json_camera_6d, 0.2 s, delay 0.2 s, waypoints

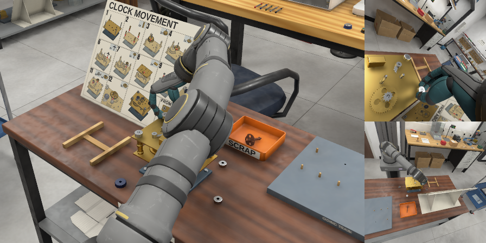R -41 -19 1048, 1 82 58, -98 -11 19, 11, tips 13 26 104, 20 50 105, 6 51 106. Base. Camera 702, -1 -82 -57
{"arm": {"position": [-0.041, -0.019, 1.048], "rotation": [-0.218, 0.564, -0.796, -0.976, -0.114, 0.187], "gripper": 0.011, "thumb": [0.013, 0.026, 0.104], "index": [0.020, 0.050, 0.105], "middle": [0.006, 0.051, 0.106]}, "base": [0.000, 0.000, 0.000]}

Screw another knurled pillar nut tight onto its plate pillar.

{"arm": {"position": [-0.041, -0.018, 1.047], "rotation": [-0.907, 0.252, -0.339, -0.422, -0.506, 0.752], "gripper": 0.000, "thumb": [0.014, 0.037, 0.100], "index": [0.020, 0.046, 0.104], "middle": [0.005, 0.044, 0.103]}, "base": [0.000, 0.000, 0.000]}
